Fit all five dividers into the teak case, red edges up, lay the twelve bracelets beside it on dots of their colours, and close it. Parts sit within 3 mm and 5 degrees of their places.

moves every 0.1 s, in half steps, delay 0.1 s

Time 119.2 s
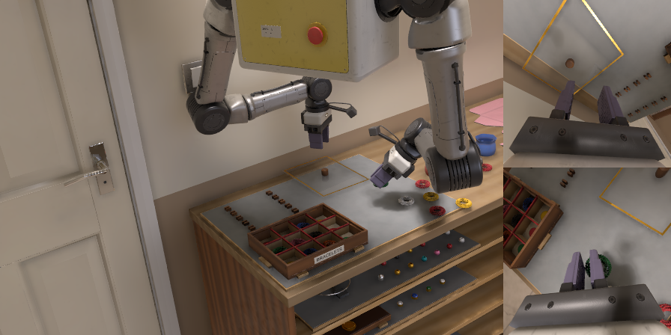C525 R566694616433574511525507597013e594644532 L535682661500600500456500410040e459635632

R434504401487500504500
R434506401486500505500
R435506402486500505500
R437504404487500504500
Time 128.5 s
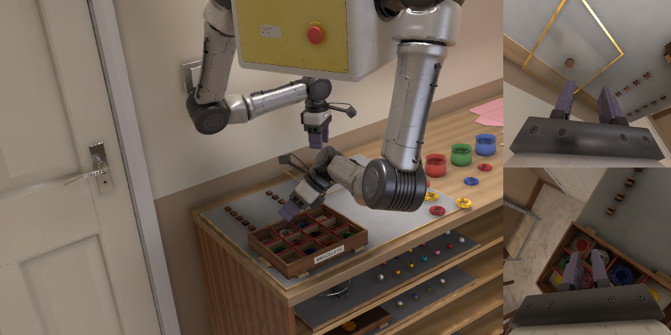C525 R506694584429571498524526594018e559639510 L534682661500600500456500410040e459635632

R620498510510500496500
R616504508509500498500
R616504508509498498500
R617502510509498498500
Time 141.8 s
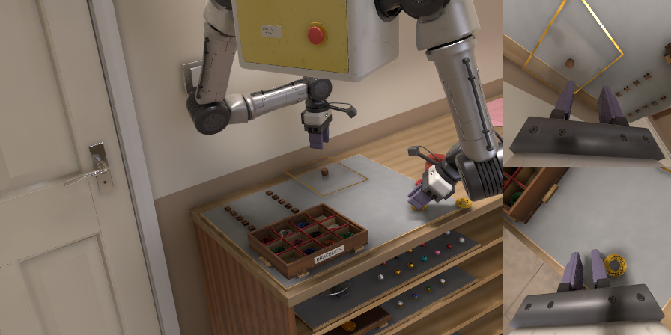C525 R590703600434573517524500597018e606640517 L535682662500600500456500410040e459635632

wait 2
R510506529
R519516553
R515528549
R506538519500502500490
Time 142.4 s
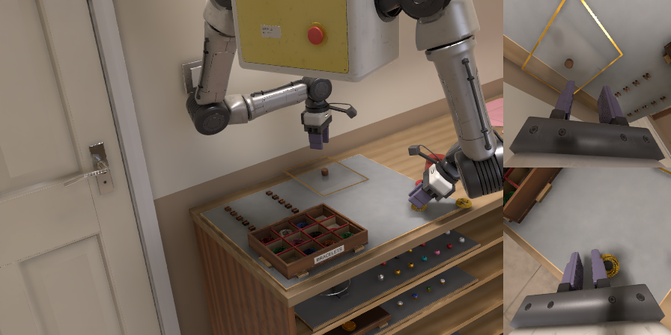C525 R591704605434573517524500597018e606641522 L535682661500600500456500410040e459635632

R500530497
R500512497500500500500
hold
hold
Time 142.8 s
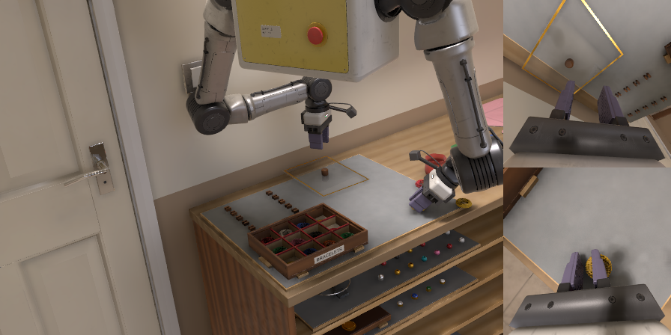C525 R592709607434573517525500597015e606641527 L535682661500600500456500410040e459635632

hold
hold
hold
R493464495
R482428489
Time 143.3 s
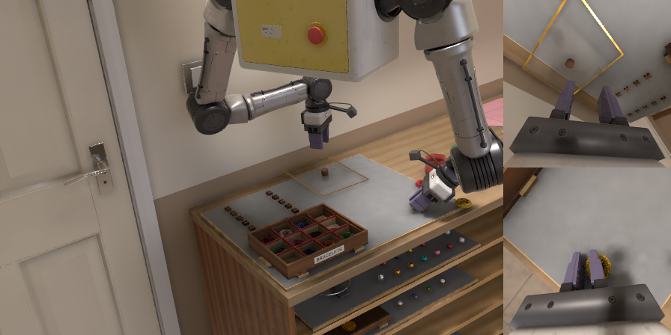C525 R592709607434573517525500597013e606641527 L535682662500600500456500410040e459635632

R455422471497498500500
R427442456493498501500
R405466443491500502500
R398484439491500502500
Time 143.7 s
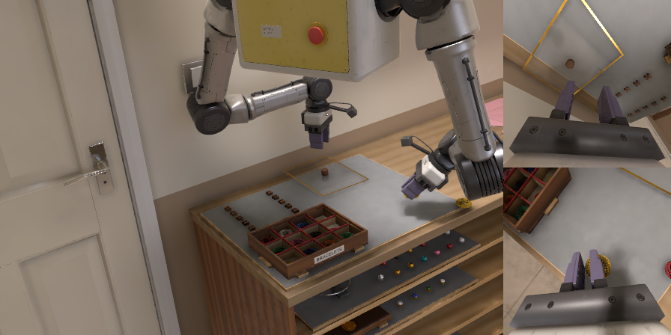C525 R584696602434574515524502597013e604641517 L535682662500600500456500410040e459635632

R398496436491500502500
R398502439491500502500
R399504440491500502500
R398504439491500502500
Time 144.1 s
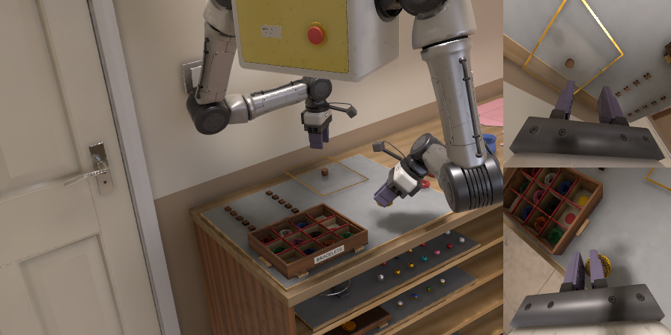C525 R563694589433574511525508597013e594640505 L535682661500600500456500410040e459635632

R400504437490500504500
R400502437490500504500
R401502439491498502500
R400504437491500502500
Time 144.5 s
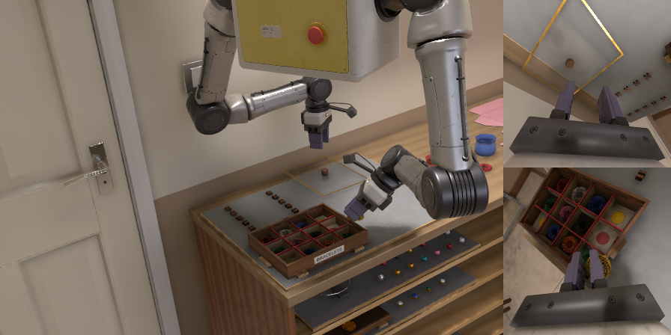C525 R542695577431573506524515596013e582638496 L535682661500600500456500410040e459635632

R401504439491500502500
R400504437491500502500
R402502440491500502500e452478471
R405502440491500502500
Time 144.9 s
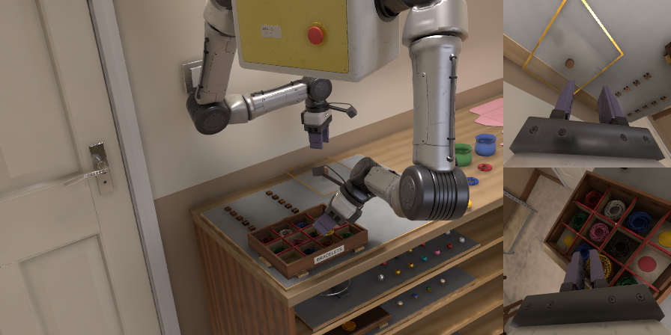C525 R521696564430572501524521595013e570634488 L535682661500600500456500410040e459635632

R416502449494500503500
R431502457494500503500
R462502476
hold
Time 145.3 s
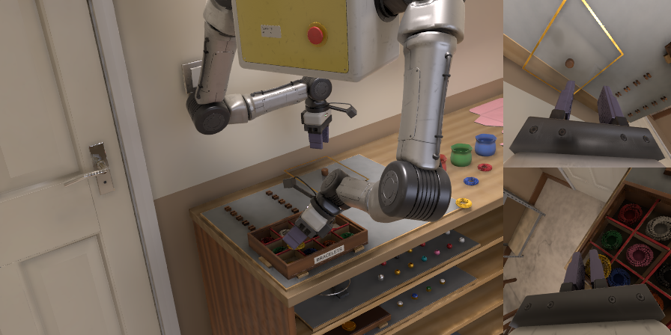C525 R504696553429570498524527593013e561629484 L534682661500600500456500410040e459635632

hold
hold
hold
hold
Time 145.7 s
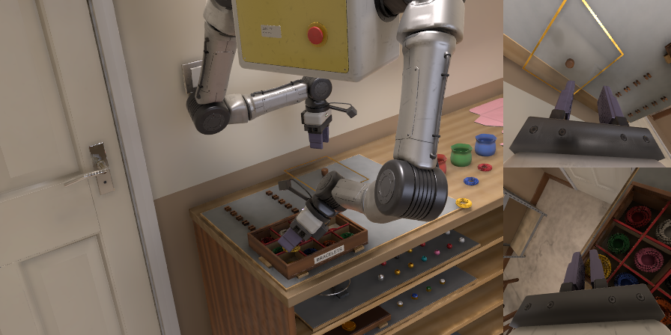C525 R502696552429570497523527593013e560629484 L535682662500600500456500410040e459635632

R500520500
R497540500
R497542500
R500532500500502500510
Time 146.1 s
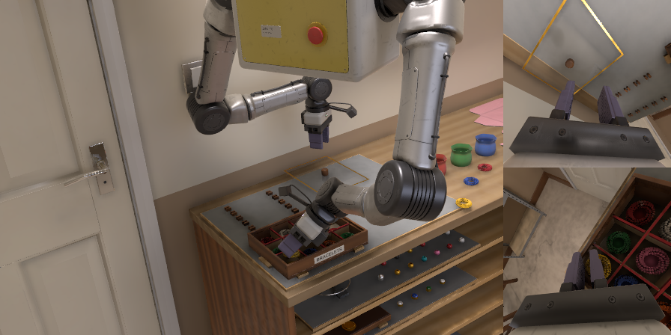C525 R502701552429570497523527593013e560630485 L535682662500600500456500410040e459635632

R503518500500502500505
R500508500500500500500
hold
hold
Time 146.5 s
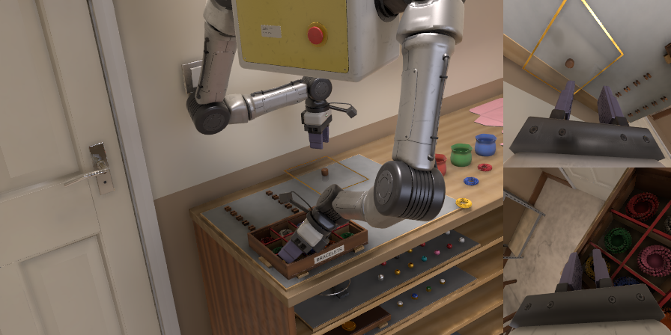C525 R502705552429570498524527593023e560631487 L535682661500600500456500410040e459635632

hold
hold
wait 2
R504462502
R511430509500502500500
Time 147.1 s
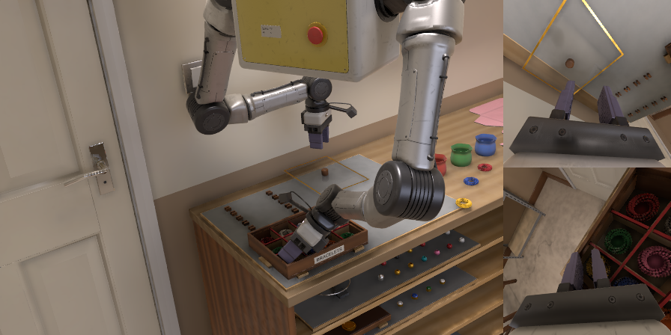C525 R502705552429570498524527593018e560631487 L535682662500600500456500410040e459635632

R538434533501508499500e515494484
R567462558504512496500
R587484578507514496500
R587496581507516499500
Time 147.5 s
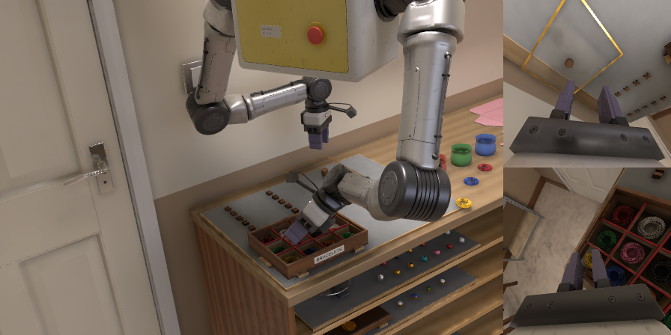C525 R509693558430571502528526592018e563630484 L534682661500600500456500410040e459635632

R585502579506516497500
R587504581507516496500
R588504579507516496500
R587504578507518496500e535522541
